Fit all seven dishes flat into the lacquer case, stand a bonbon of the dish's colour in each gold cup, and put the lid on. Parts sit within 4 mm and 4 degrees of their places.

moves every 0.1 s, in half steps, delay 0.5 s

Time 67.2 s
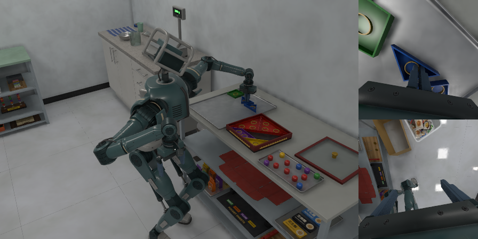C531 R480727524500600500425500434110e411702523 L606776758499600501580501440004e534701763

L503440484500506500500
L506450461500516500500
L512468433500528500500
L518486410500538500500
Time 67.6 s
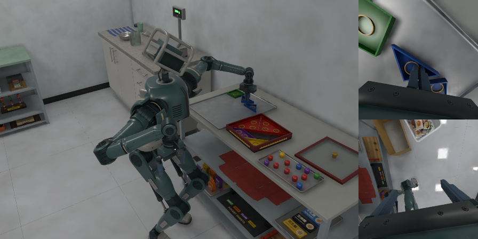C531 R480727524500600500425500434110e411702523 L606774758499600501580501440004e533701763

L520496395500544500500
L520500391500546500500
L520500391500546500500
L520500391500544500500
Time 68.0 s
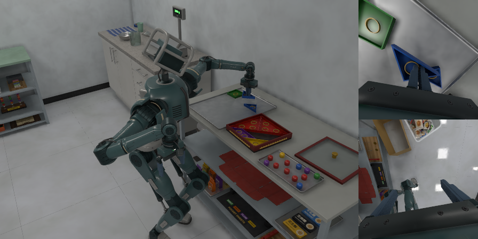C531 R479727524500600500425500434110e411702523 L607762751500600501573500432004e533702763

L520500391500544500500e557492464
L520500391500546500500e558490458
Re498496499 L519500392498546499500e560488452
L519500392497546501500e558492447
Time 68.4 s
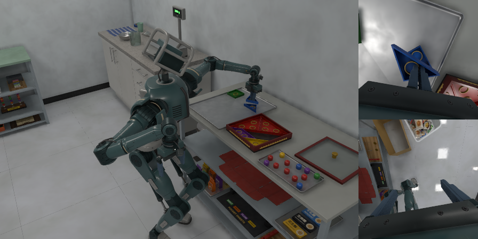C531 R480727524500600500425500434110e411702523 L611762731500600501551501414004e540701760

L520498391500546500500e559494441
L520500391500546500500e560494432
L520498391500544500500e555492430
L520498391498544499500
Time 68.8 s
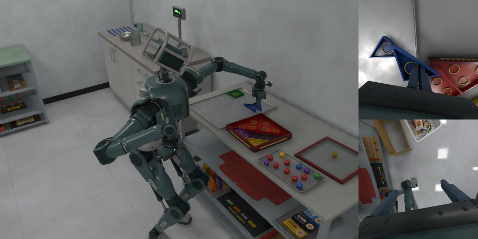C531 R479727524500600500425500434110e411701523 L615762706500600501517501401004e555699750

L520498391498546499500
L521500393500546500500
L521502393500544500500
L518506394500544500500
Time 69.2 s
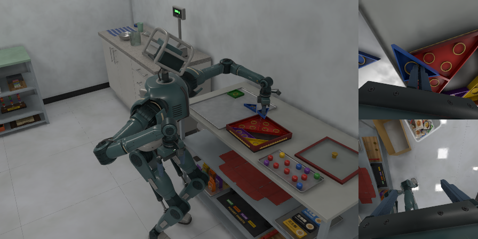C531 R480727524500600500425500433110e411702523 L619762683500600501484501401004e567698736

L516510404498540499500
L514514419499534497500
L510516441499524497500
L507514464500516500500
